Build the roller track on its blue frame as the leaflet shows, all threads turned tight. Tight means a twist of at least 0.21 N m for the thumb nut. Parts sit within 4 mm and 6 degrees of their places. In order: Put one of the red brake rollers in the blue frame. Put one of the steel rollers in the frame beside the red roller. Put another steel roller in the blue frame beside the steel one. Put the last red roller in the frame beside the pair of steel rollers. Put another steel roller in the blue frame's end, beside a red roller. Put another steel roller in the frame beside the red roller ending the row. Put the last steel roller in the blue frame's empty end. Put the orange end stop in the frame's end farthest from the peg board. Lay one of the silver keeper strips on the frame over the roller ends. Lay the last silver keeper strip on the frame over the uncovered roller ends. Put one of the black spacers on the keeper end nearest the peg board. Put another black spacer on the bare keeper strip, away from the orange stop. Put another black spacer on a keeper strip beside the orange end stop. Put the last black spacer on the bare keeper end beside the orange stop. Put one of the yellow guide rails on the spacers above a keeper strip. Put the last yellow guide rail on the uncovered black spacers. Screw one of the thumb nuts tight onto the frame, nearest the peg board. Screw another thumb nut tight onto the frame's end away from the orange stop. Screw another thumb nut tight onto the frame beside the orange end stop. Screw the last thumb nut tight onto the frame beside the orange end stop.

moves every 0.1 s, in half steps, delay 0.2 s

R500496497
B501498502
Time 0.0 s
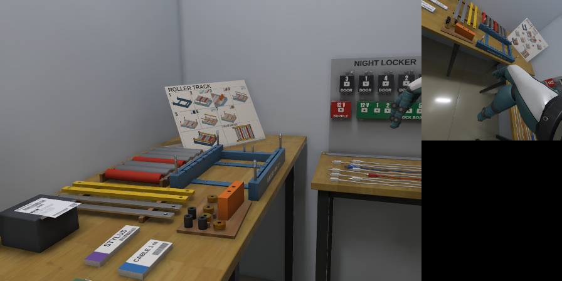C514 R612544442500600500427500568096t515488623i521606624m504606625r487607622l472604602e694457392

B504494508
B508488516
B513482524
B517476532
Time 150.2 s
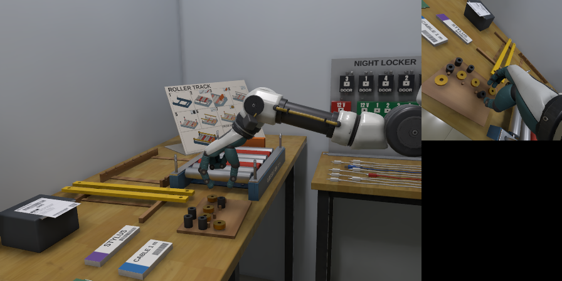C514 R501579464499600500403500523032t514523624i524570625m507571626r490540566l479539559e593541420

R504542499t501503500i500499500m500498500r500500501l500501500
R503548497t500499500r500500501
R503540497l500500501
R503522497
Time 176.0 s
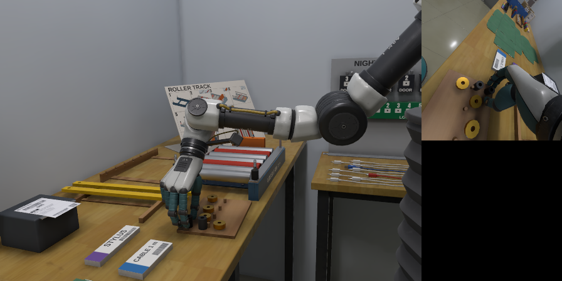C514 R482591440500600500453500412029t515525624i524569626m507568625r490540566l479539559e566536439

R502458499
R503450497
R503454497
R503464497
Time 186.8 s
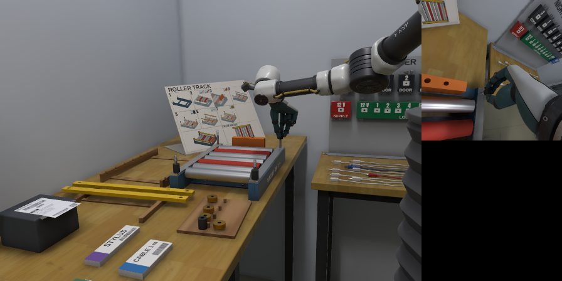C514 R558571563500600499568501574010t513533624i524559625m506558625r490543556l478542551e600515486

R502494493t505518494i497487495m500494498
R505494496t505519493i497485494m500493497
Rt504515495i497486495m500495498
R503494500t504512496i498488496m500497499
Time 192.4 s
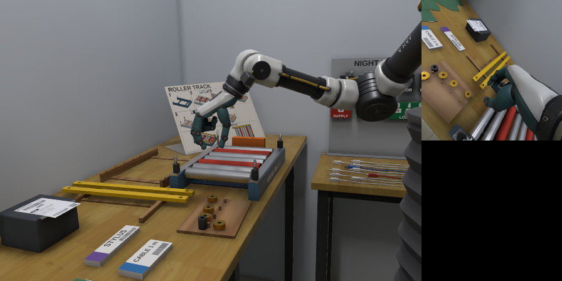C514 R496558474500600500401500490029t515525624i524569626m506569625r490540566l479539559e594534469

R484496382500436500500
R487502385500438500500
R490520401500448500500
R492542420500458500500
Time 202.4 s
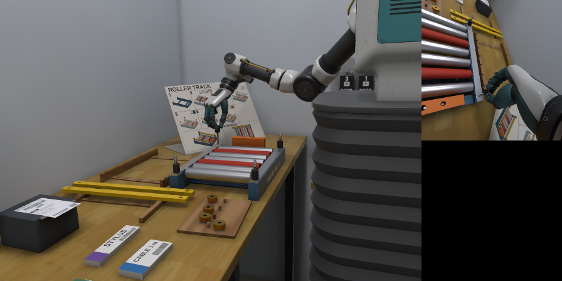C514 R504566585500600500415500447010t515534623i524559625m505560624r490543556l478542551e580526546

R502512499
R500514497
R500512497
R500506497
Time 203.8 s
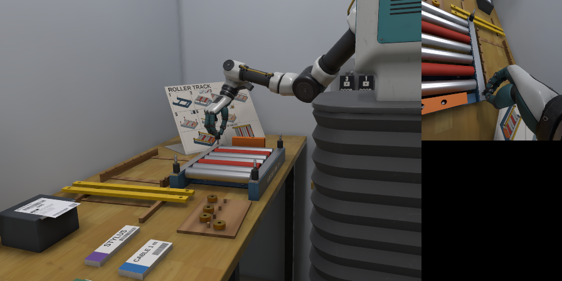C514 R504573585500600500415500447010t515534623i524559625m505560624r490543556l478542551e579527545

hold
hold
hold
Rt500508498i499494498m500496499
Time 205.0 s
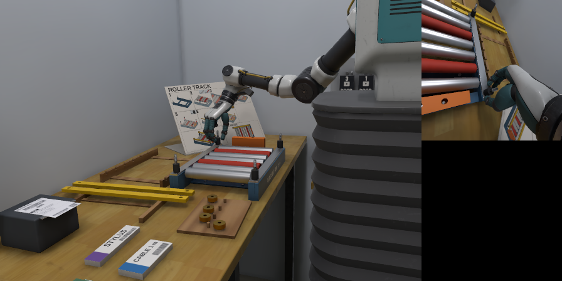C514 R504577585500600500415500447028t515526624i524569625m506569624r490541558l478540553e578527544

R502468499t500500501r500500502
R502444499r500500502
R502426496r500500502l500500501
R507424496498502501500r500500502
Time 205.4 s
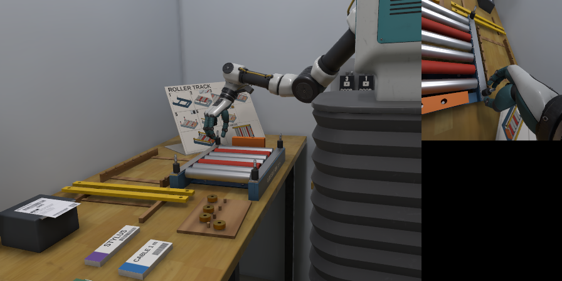C514 R504574585500600500415500447029t515525624i524569625m506569625r490540562l479539559e579527545

R516440500497502503500r500500502
R518464500497502503500r500500502
hold
R505494496498500501500m500501500
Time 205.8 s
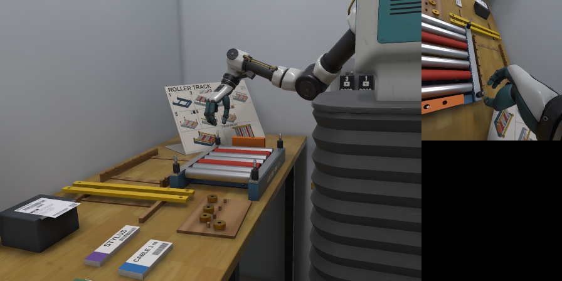C514 R506560585499600499415498448029t515525625i524569625m506568625r490540565l478539559e584525549

hold
R500496497
hold
B500501506
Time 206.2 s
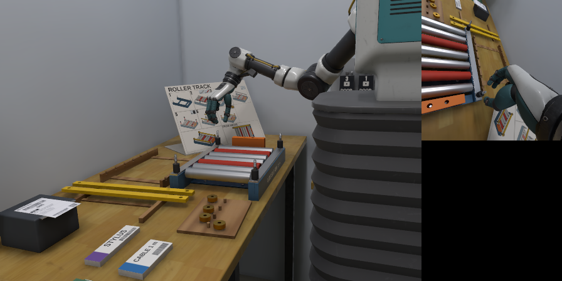C514 R506560585498600498415498448029t515525625i524569625m506569625r490540566l479539559e584525549

B501502518
B501503531
B501504543
B501505553
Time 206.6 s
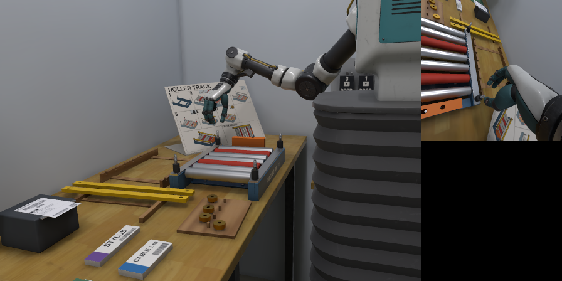C514 R502560582498600498416497445029t515525625i524569625m506569625r490540566l479539559e582525548

B502506563
B502506571
B502507577
B502507578
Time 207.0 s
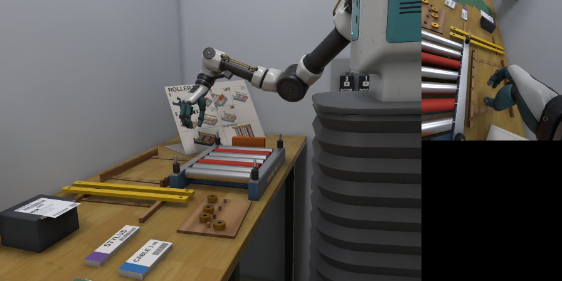C514 R480560563498600498426497432029t515525625i524569625m506569625r490540566l479539559e566525544

B502508581
B502508580
B502508576
B502507571
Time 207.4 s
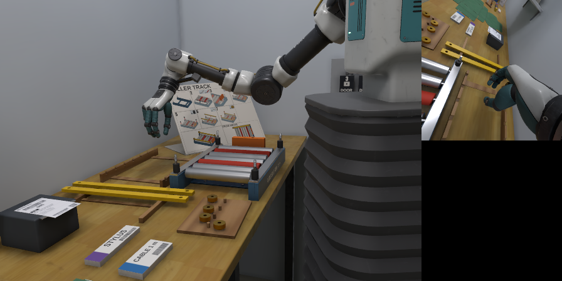C514 R452560527499600498446498416029t515525625i524569625m506569625r490540566l479539559e538525529

B502506563
B501505553
B501503541
B501502530
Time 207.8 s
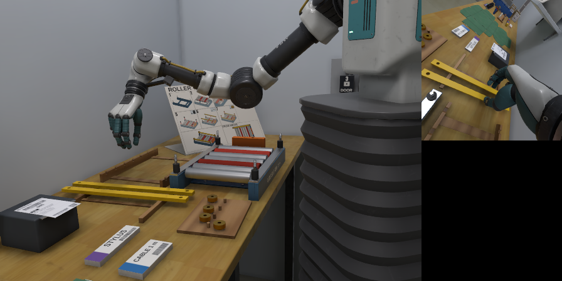C514 R438560497500600498463498407029t515525625i524569625m506569625r490540566l479539559e522525514

B501501517
hold
hold
hold
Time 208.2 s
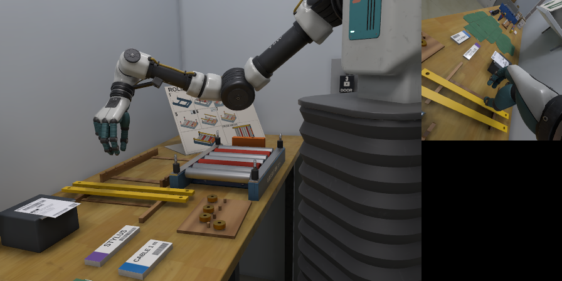C514 R434560487500600498468498405029t515525625i524569625m506569625r490540566l479539559e518525510

hold
hold
R502516499
R502540499
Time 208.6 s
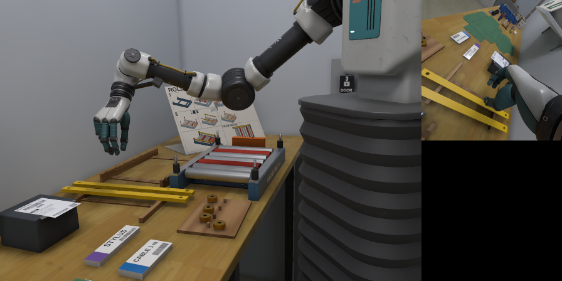C514 R434560488500600497468497405029t515525625i524569625m506569625r490540566l479539559e518525510

R502564499
R500576497
R500582497
R500582500501498502500
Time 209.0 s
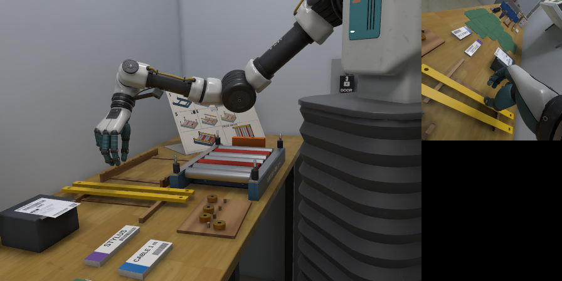C514 R434570488500600497468497405029t515525625i524569625m506569625r490540566l479539559e518527508

R500574500
R502562499
R503542497
R504526499
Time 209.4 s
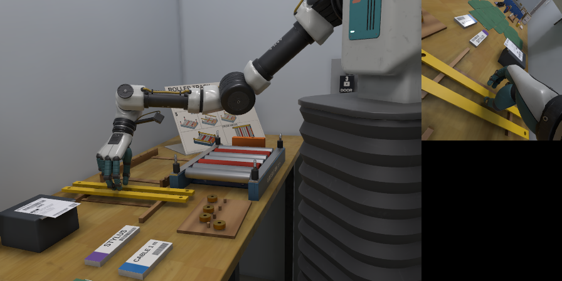C514 R434588488500600498469498405029t515525625i524569625m506569625r490540566l479539559e516527502

hold
hold
R502494499
hold
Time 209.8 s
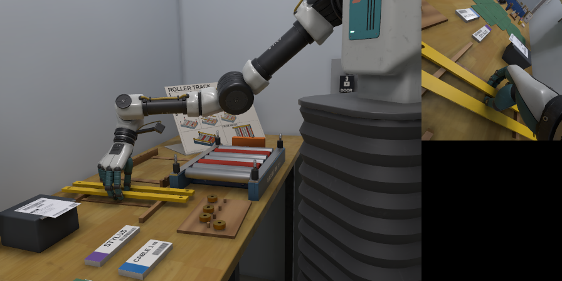C514 R434592488500600498469498405029t515525625i524569625m506569625r490540566l479539559e515527500

hold
Rt500506500i500489500m500489500
hold
Rt500506500i500495500m500494500
Rt501507498i499499499m500498498
Rt502519493i498494497m500494496r500500498l500500498
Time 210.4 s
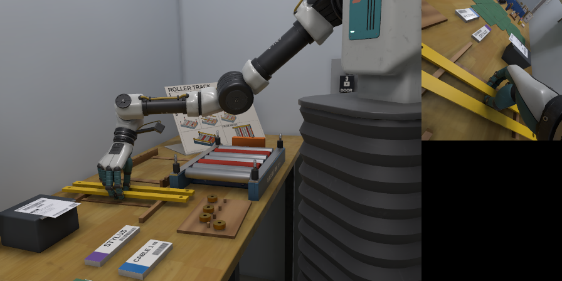C514 R434592488499600498469498405019t515527625i524561626m506561626r490540566l479539559e515527500

Rt503529488i498487495m499487493r500500497
Rt503530487i498484494m499485493l501500497
Rt503529488r500500497
R503488497r500500497l501501498
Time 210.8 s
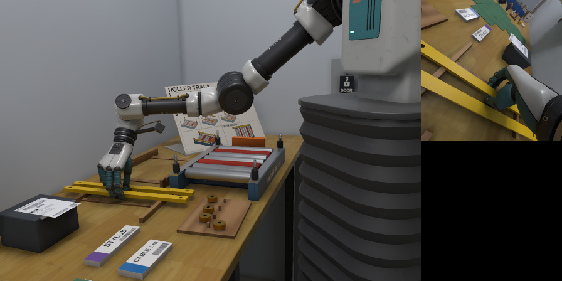C514 R434592488500600498469498405017t515531624i523563625m507562625r490540564l478539558e515527500

R504478499l501501498
R504470499r500500497l500500498
R504470499l500500498
R502476499
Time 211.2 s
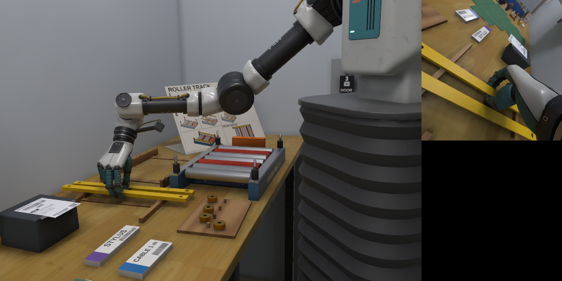C514 R434590488499600498469498405016t515531624i524562625m507562625r490540561l479540555e516528502

R503486500r500501498l500501498
R502492499
hold
Rr500501499l500501499
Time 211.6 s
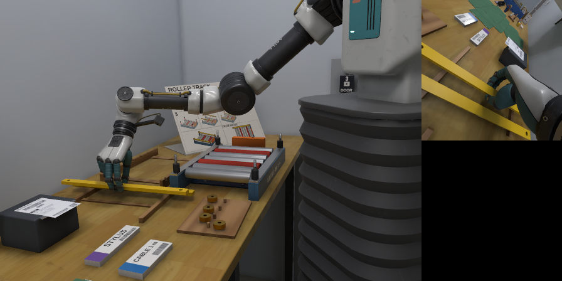C514 R434586488499600498469498405016t515531624i524562625m507562625r490541558l479541552e517528502

R504492499
R504472499
R503450500r499501499
R503424500
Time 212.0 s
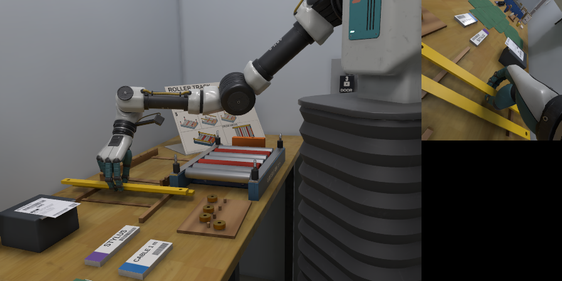C514 R434585488500600498469498405016t515531624i524562625m507562625r490542557l478542551e517528503

R506412500500504500500
R512410505500516500500
R520422512500530500500
R531450518500544500500
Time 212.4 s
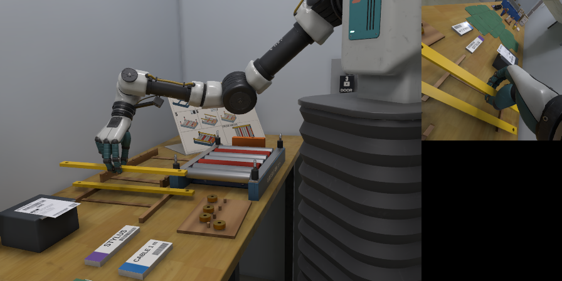C514 R434571488499600498467498406016t515531624i524562625m507562625r490542556l478542551e518528507

R539478522497552500500
R541496523497556500500
R538498523500558500500
R538498520500558500500
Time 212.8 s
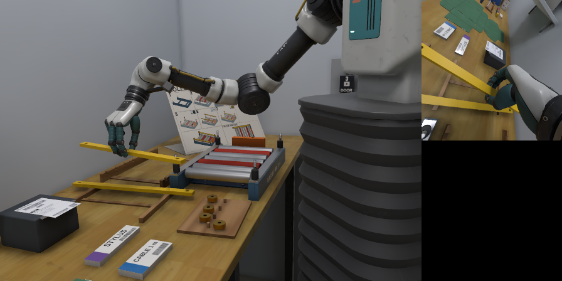C514 R440563492498600498439497421016t515531624i524562625m507562625r490542556l478542551e529530519

R539496522500560500500
R539496522499558498500
R538496523497558500500
R537498521498558501500
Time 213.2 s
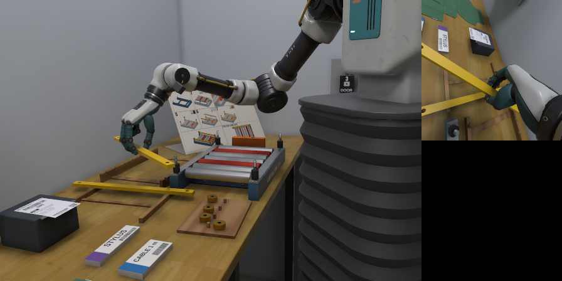C514 R448563497497600499412497452016t515531624i524562625m507562625r490542556l478542551e544531530

R537498521500558500500
R533498517500552500500
R524496513500540500500
R514498507500522500500
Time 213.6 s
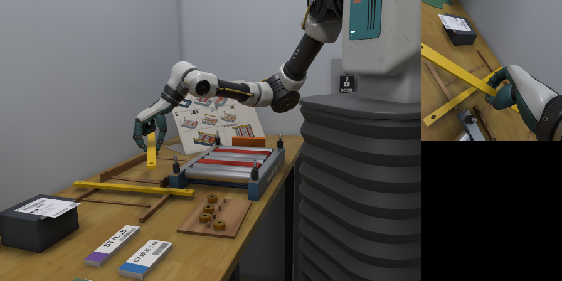C514 R455563502497600499401497490016t515531624i524562625m507562625r490542556l478542551e553532534

hold
hold
R499496498502500499500
hold
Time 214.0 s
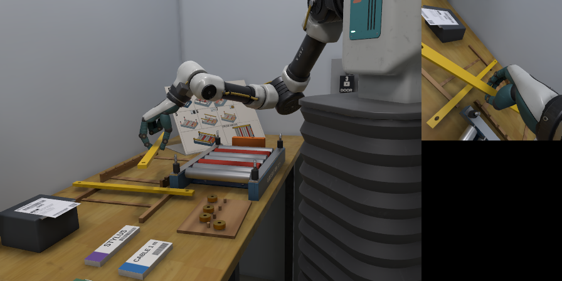C514 R458563504496600499400496504016t515531624i524562625m507562625r490542556l478542551e557534533

R500496497
hold
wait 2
R500498497
R499498496
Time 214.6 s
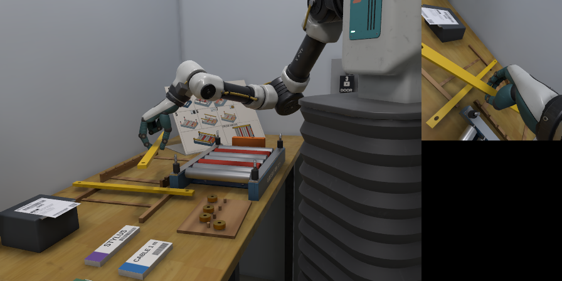C514 R457563504497600500400497504016t515531624i524562625m507562625r490542556l478542551e556534533

Rt503528489r500501500
R500498497
hold
hold
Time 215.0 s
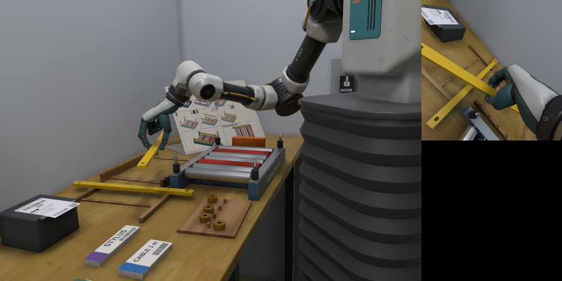C514 R457564503497600500400497504016t515531624i524562625m507562625r490543556l478542551e556535532

B500500496
B500500484
B501500466
B501500449
B501501438
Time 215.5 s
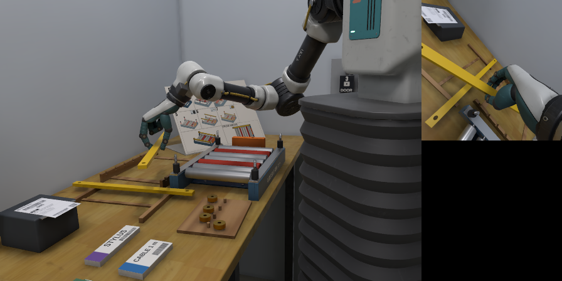C514 R458564506497600500400497506016t515531624i524562625m507562625r490543556l478542551e558535532

B500501432
B501501433
B501500439
B501500448
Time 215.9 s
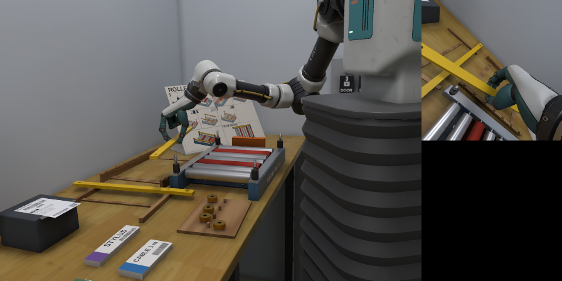C514 R473564529497600500403497525016t515531624i524562625m507562625r490543556l478542551e578535537

B500500465
B500500483
hold
hold
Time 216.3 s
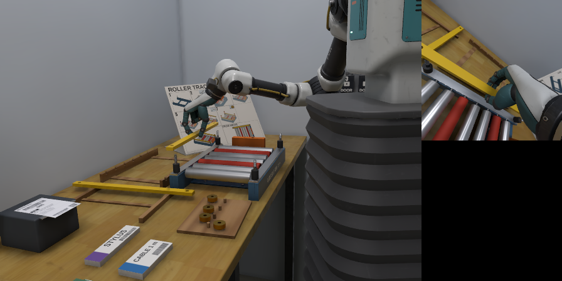C514 R486564543497600501407497537016t515531624i524562625m507562625r490543556l478542551e589535538

R502508499 B500500500
R503518500
R504516499500500497500
R502504499
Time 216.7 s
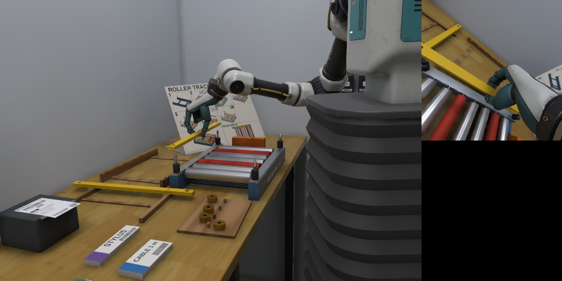C514 R487564544497600501407497538016t515531624i524562625m507562625r490543556l478542551e590535538

R500496497500500500500
hold
hold
R499502498
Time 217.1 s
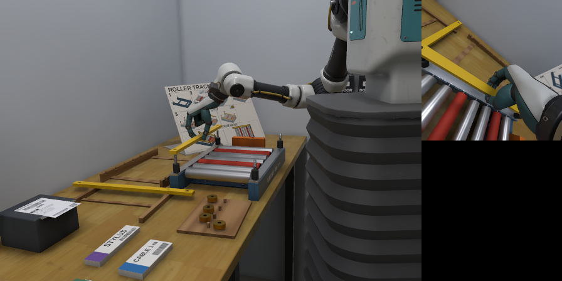C514 R487567545498600501407498538016t515531624i524562625m507562625r490543556l478542551e590536537

R497510500
R496514498
R497512497
R500506497
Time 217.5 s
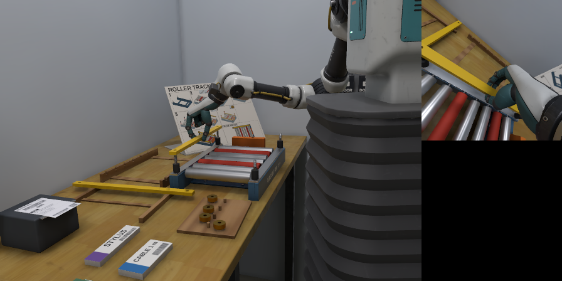C514 R487568545498600501407497538016t515531624i524562625m507562625r490543556l478542551e590536536

hold
hold
hold
hold
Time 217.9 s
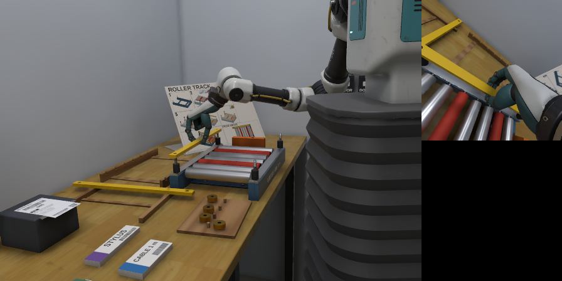C514 R487570545498600501407498538016t515531624i524562625m507562625r490543556l478542551e590537534

R502498499
R502504499
R500508497
R500512497
R500514497
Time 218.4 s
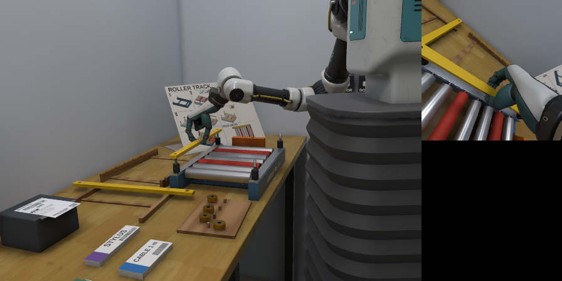C514 R487571545498600501407498538016t515531624i524562625m507562625r490543556l478542551e590538534

R500512497
R500506497
hold
hold
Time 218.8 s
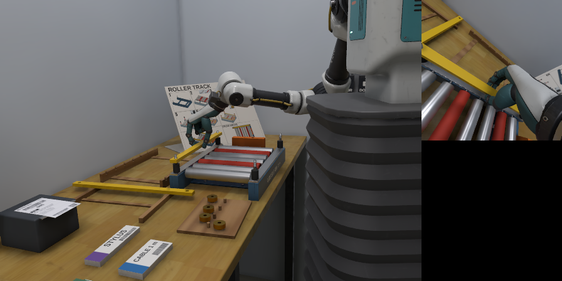C514 R487574545498600501407498538016t515531624i524562625m507562625r490543556l478542551e591539532

hold
R499502498498502501500
R499506498
hold
R500500497
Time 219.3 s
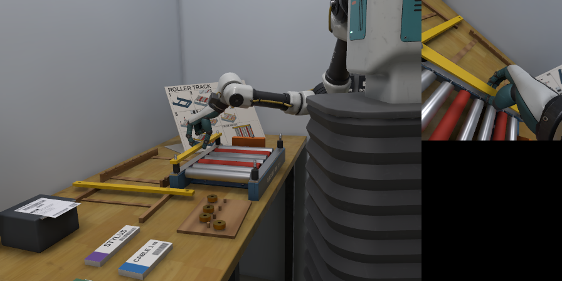C514 R487574545497600500408497538016t515531624i524562625m507562625r490543556l478542551e591539532

hold
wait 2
Rt501515496i499492498m499492497
Rt501500500i500499500m500499500
Rt500498500i500502500m500502500
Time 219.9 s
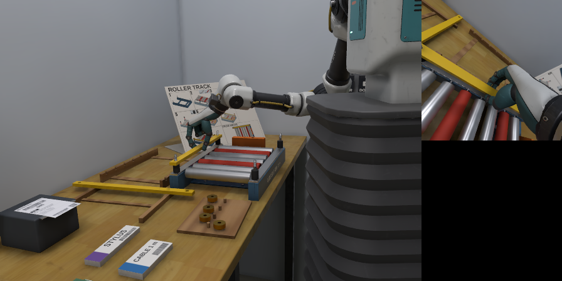C514 R487576545497600500408497539016t515531624i524562625m507562625r490543556l478542551e591540531

Rt500497500i500504500m500504500
Rt500495500i500507500m500507500r500499502l500499501
Rt500495500r500500504l501498505
Rt500497500m500503500r500498506l500499503
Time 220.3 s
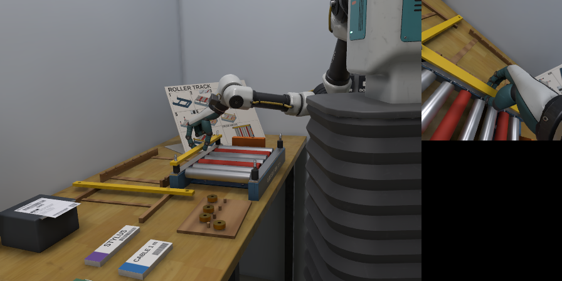C514 R487575545497600500408497539023t515527624i524565625m507565625r490543556l478542551e591540531

Rr500499503l501498503
R499488498i499500500r500500502l501498503
R499468498503498500500r500500502
R490458501503480500500
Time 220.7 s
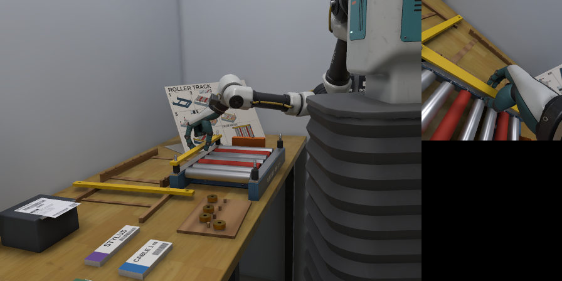C514 R487575545497600500408497539031t515524624i524570625m507570625r490541561l478540555e591540531

R476464502500450500500r500500502l500500502
R461478504500428500500r500500502
R457490505500420500500
R455496506500420500500r500499501l500501501
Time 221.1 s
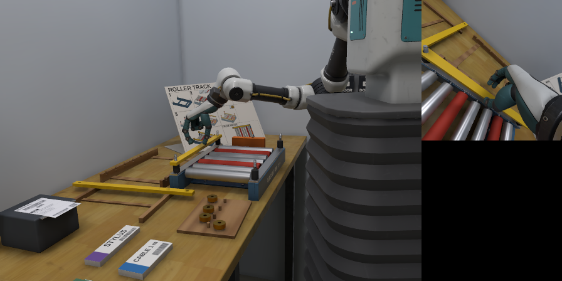C514 R484569545497600500402497517031t515524624i523570625m507570625r490541564l479538558e588532541

R457496505500420500500r500499501
R457496505500418500500
R457496505500416500500
R459508504501424502500
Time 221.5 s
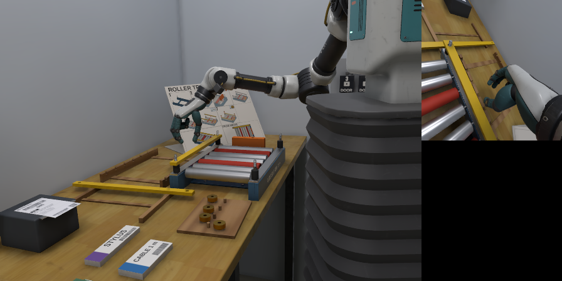C514 R476569547498600499405498469031t515524624i523570625m507570625r490541565l478539559e578528543

R469536500500442503500
R485560497500464500500
R496560498
R502540499501494502500
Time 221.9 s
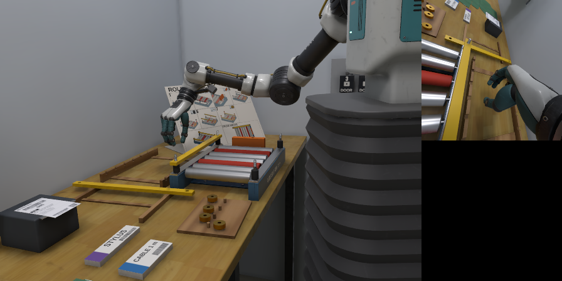C514 R468572548498600498432497426031t515524624i523570625m507570625r490540566l478539560e556527536

R504516499
R504502499
hold
hold
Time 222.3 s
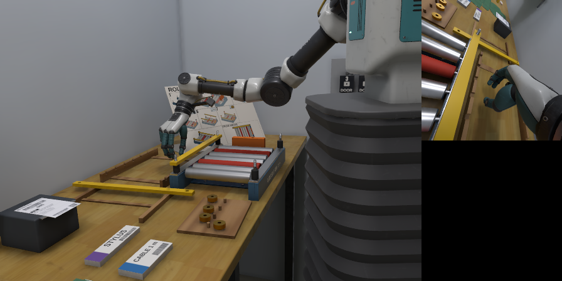C514 R467581548498600497439497421031t515524624i523570625m507570625r490540566l478539560e550527532

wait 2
R503494500
hold
R504494499
hold
